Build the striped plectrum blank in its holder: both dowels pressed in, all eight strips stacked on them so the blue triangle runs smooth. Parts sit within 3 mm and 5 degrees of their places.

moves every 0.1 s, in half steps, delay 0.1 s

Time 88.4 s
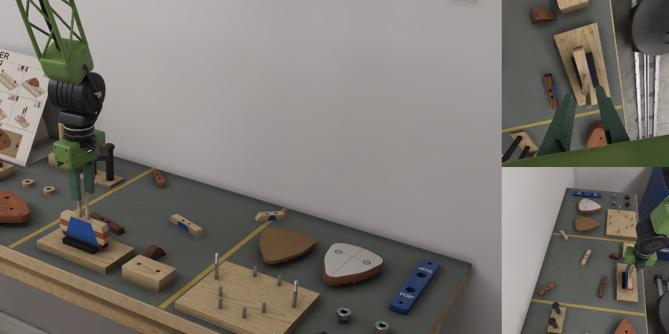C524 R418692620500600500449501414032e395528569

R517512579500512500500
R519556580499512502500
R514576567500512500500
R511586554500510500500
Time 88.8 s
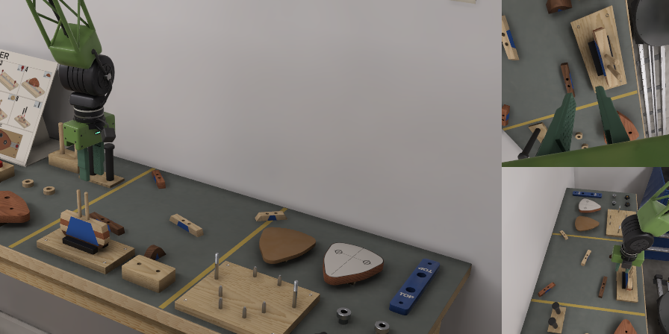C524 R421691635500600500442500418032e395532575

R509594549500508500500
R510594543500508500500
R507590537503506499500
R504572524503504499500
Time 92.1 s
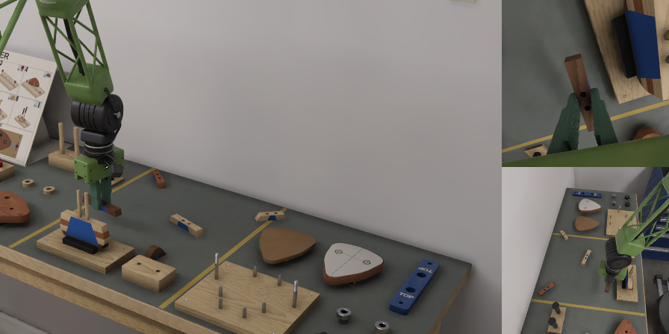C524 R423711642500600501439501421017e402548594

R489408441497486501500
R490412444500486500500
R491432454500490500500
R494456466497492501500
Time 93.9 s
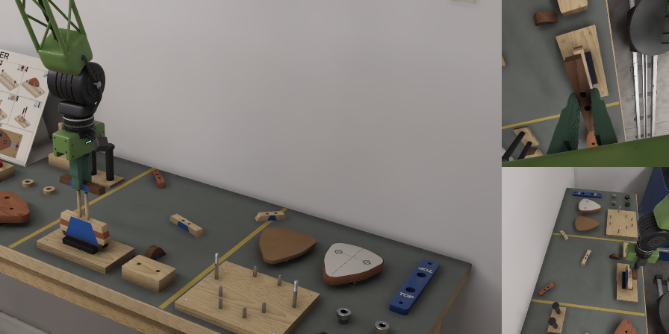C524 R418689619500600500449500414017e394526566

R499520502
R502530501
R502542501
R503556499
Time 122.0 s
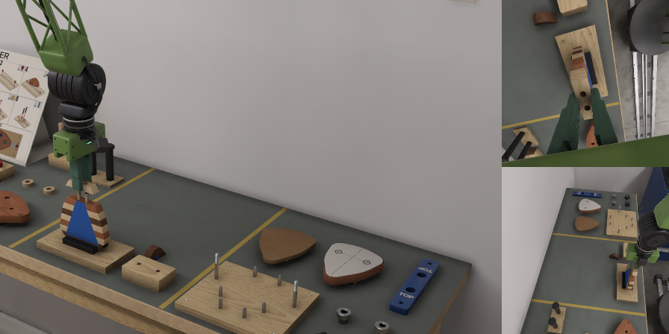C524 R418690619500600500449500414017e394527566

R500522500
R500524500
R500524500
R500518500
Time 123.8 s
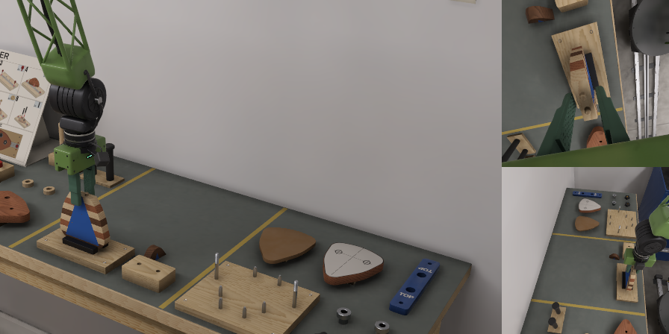C524 R418697619500600500449500414032e397531572

R511444496500514500500
R522456500500528500500
R530476499500534500500
R529490496500536500500
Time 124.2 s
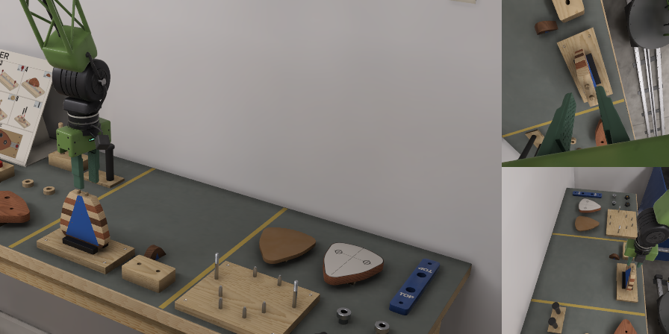C524 R421687619500600500438500421032e394525564

R530500499500538500500
R530500497500538500500
R529498494500538500500
R530502497498538499500
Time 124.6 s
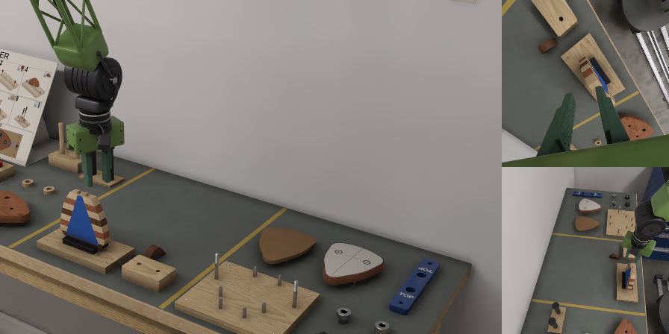C524 R428686618500600500419500442032e398525563

R528504498498536499500
R529504496500536500500
R530506497500538500500
R530512499500538500500
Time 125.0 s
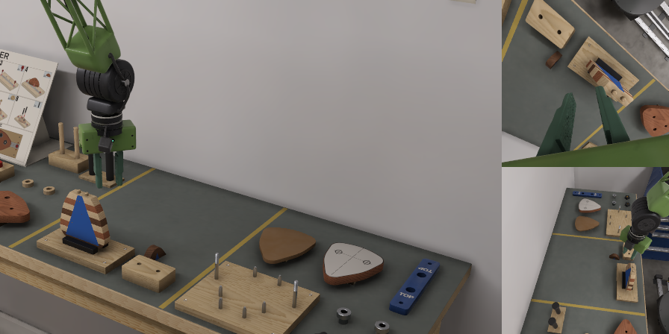C524 R434687617500600500406500466032e401527563

R530518499500538500500
R530524497501538498500
R530532497501536498500
R529536496500536500500
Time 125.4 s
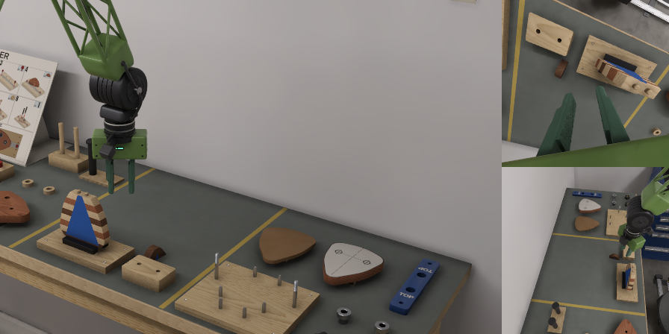C524 R440691617500600500400500494032e406529565

R529538494500538500500
R529542496500538500500
R528544498500536500500
R530546497500536500500
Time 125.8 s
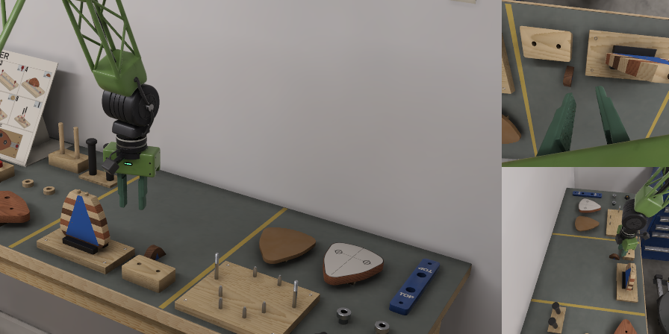C524 R446700616500600500402500522032e414534569

R530544497500538500500
R529544496500538500500
R529544496500536500500
R529546496500534500500
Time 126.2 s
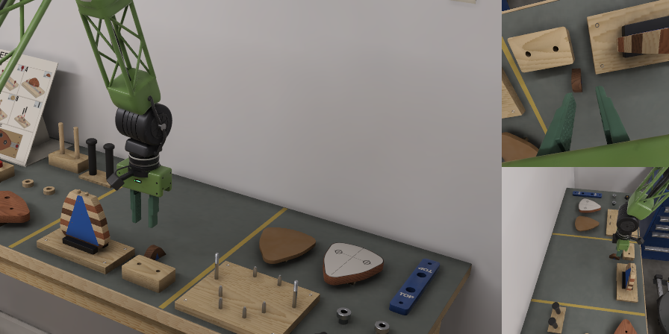C524 R453709615499600500412500548032e422541574

R521546499501526498500
R512542499500516500500
R504524500
R503508499500502500500
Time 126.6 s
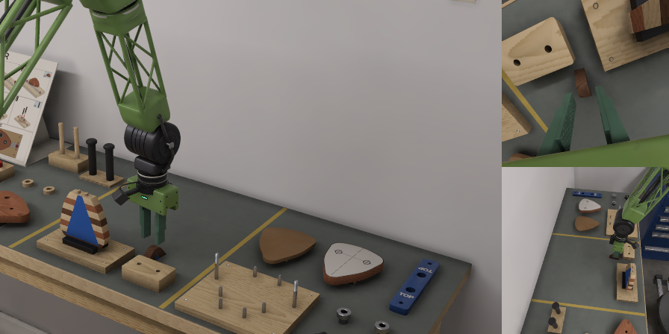C524 R457718615499600500421500562032e429548579

hold
hold
hold
R503520499
R503540499500498500500
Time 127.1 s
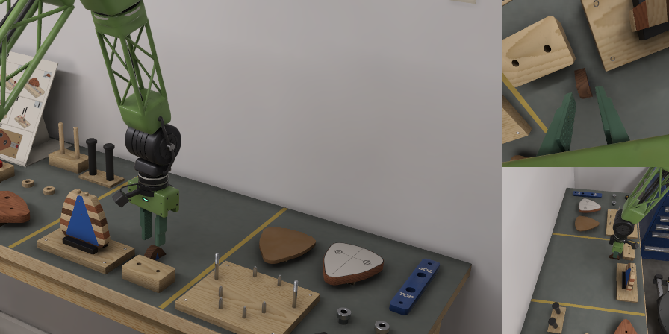C524 R457719615499600500422500562032e429549579

R504548500
R501540498
R500522500
hold
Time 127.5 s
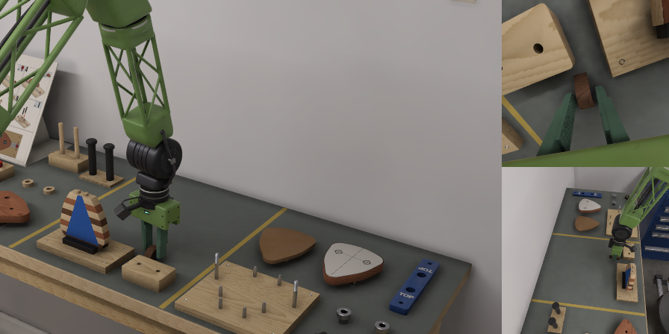C524 R457727615499600500421500561032e434555584

R498500499
R500500500501500498468
hold
R500500500500500500500
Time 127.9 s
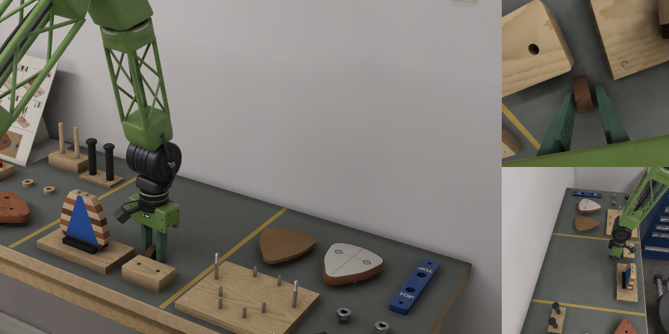C524 R457728615500600500421500561029e434556585

hold
hold
hold
hold
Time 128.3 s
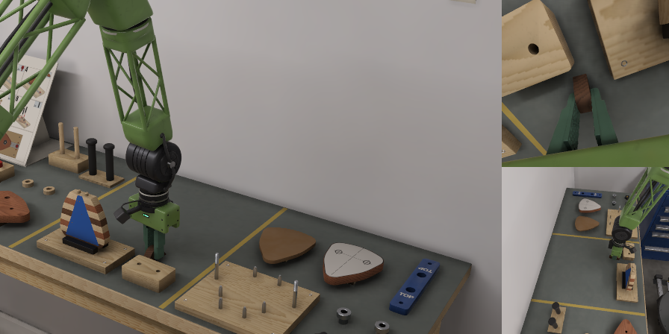C524 R457728615500600500421500561018e434556585

hold
R498474499500496500500
R495448502500492500500
R485434504500480500500
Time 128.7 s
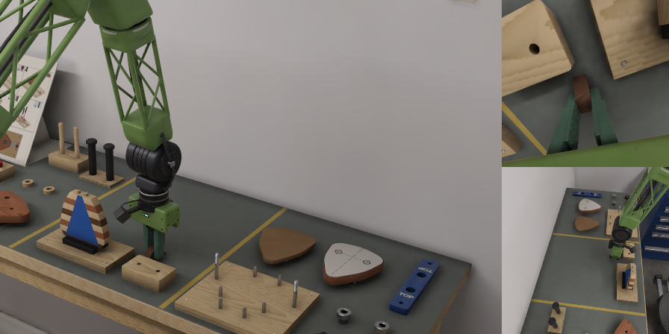C524 R457727615500600500420500560017e433554584

R476438508500468500500
R471440508500462500500
R471440508500460500500
R473442509500460500500
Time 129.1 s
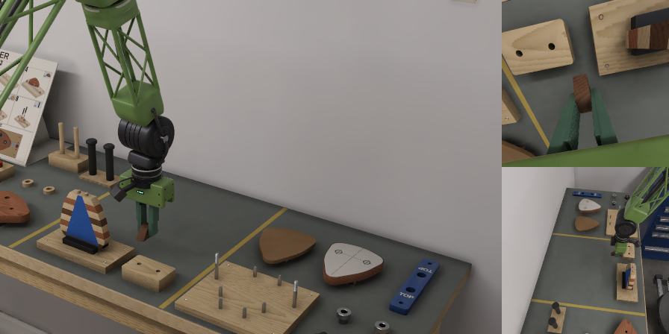C524 R453713616500600500410500543017e424544577

R471442508497460501500
R471442508500462500500
R473444509500462500500
R472448507500460500500
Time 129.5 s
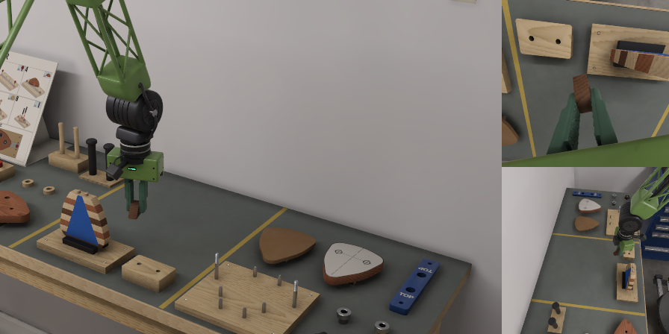C524 R447700618500600500401500515017e415536571

R471454508500460500500
R471462510500462500500
R473468509499462502500
R473476509499460502500
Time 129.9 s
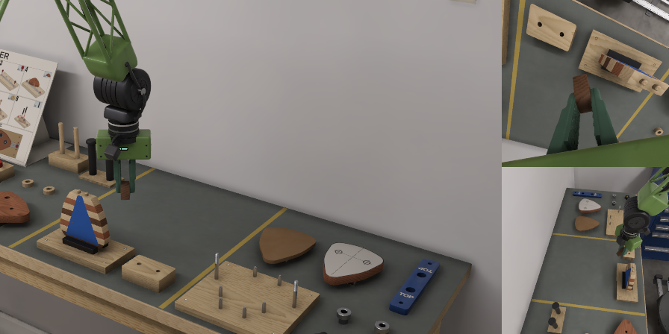C524 R441690620501600500401501486017e407530566

R473482509500460500500
R471490508500462500500
R471496508500462500500
R471500508500462500500
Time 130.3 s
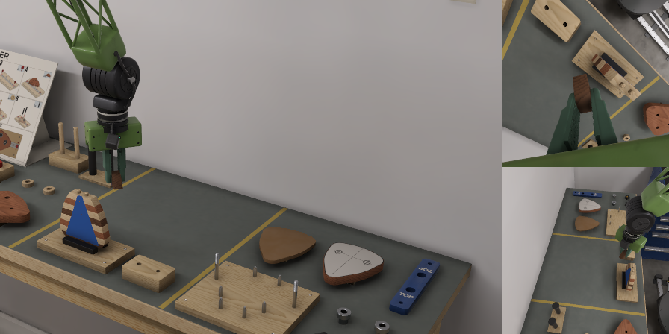C524 R435686621500600500410500457017e402528565

R471500508500462500500
R473500509500460500500
R471502508500460500500
R472500507500462500500
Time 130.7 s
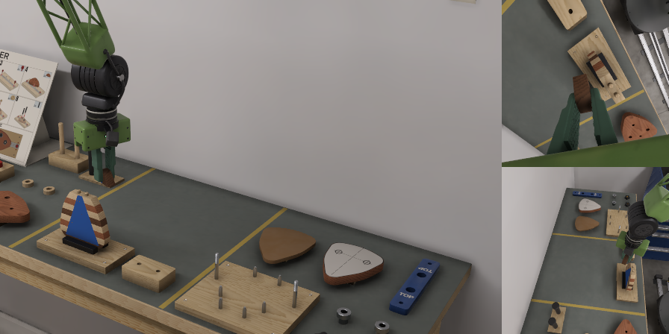C524 R429686623500600500426500433017e398527566

R474502507500464500500
R479506507499470502500
R485508504500480500500
R495506502500490500500
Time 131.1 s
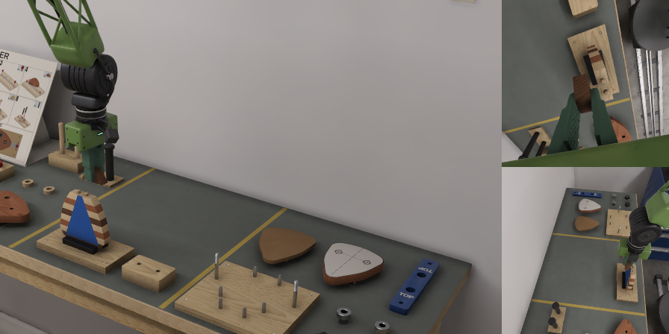C524 R423687625500600500446500416017e395527567

hold
hold
R500500500
hold
